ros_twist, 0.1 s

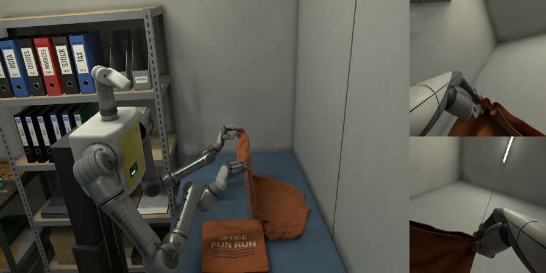R 553 155 370, 89 46 -3, 3 2 100, 0, tips 17 41 135, 25 54 136, 6 53 136, -11 52 132. L 514 573 370, 98 3 17, 15 -70 -70, 0, tips 17 -42 134, 27 -54 136, 7 -52 135, -11 -52 132. Base. Camera 610 -1128 1077, -16 90 -40, 99 14 -7

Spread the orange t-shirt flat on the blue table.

right_twist: {linear: {x: 0.037, y: -0.003, z: 0.000}, angular: {x: 0.00, y: 0.00, z: 0.00}}
right_gripper: {position: 0.000}
right_thumb: {thumb_x: 0.000, thumb_y: 0.000, thumb_z: 0.000}
right_index: {index_x: 0.000, index_y: 0.000, index_z: 0.000}
right_middle: {middle_x: 0.000, middle_y: 0.000, middle_z: 0.000}
right_ring: {ring_x: 0.000, ring_y: 0.000, ring_z: 0.000}
left_twist: {linear: {x: 0.046, y: 0.004, z: 0.003}, angular: {x: 0.00, y: 0.00, z: 0.00}}
left_gripper: {position: 0.000}
left_thumb: {thumb_x: 0.000, thumb_y: 0.000, thumb_z: 0.000}
left_index: {index_x: 0.000, index_y: 0.000, index_z: 0.000}
left_middle: {middle_x: 0.000, middle_y: 0.000, middle_z: 0.000}
left_ring: {ring_x: 0.000, ring_y: 0.000, ring_z: 0.000}
cmd_vel: {linear: {x: -0.033, y: -0.001}, angular: {z: 0.00}}
